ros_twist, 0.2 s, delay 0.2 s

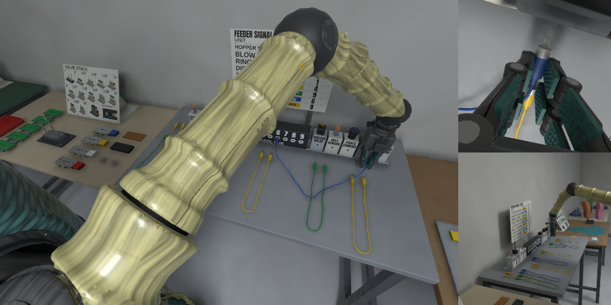R 835 -647 64, 0 0 -100, 2 -100 0, 13. Base. Camera 114 -407 722, 64 30 -70, 37 -93 -7

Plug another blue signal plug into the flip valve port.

twist: {linear: {x: 0.025, y: -0.001, z: 0.001}, angular: {x: 0.00, y: 0.00, z: 0.00}}
gripper: {position: 0.000}
cmd_vel: {linear: {x: 0.000, y: 0.000}, angular: {z: 0.00}}
